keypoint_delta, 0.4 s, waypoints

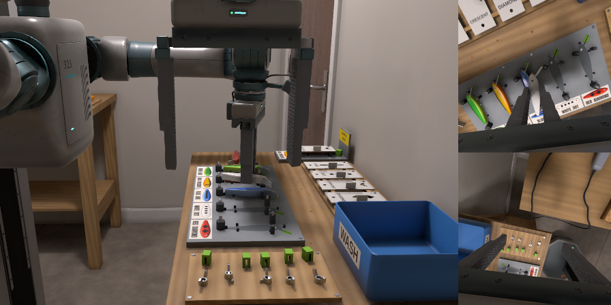R 6 134 442, 0 100 0, -99 -1 -11, 128. L 42 295 825, 0 100 1, -23 1 -97, 23. Base. Camera 350, 0 28 96, 100 0 0

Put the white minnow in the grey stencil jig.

R500500500 L511515436513500503491500493 B500500500
